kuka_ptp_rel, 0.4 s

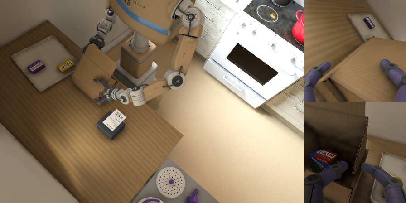R joints -26 16 -39 106 25 -1 85, 330 -126 135, 91 29 -28, 33 -94 10, 24, tips 0 -22 146, 0 19 146. L joints 41 24 -56 65 -46 8 162, 453 57 131, 20 -81 -55, -58 -55 60, 93, tips 0 55 146, 0 -54 147. Torso joints 708. Base. Camera 828 541 1286, -42 -16 -89, -63 76 16

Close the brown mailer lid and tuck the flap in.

R: PTP_REL {A1 -4.13, A2 7.51, A3 -2.62, A4 6.20, A5 -1.62, A6 3.96, A7 -7.35}
R: GRIP(30.3)
R: SET_thumb({thumb_x 0.0, thumb_y 1.8, thumb_z 0.3})
L: PTP_REL {A1 0.15, A2 -0.13, A3 -0.07, A4 -0.38, A5 -0.05, A6 0.16, A7 -0.08}
L: GRIP(93.0)
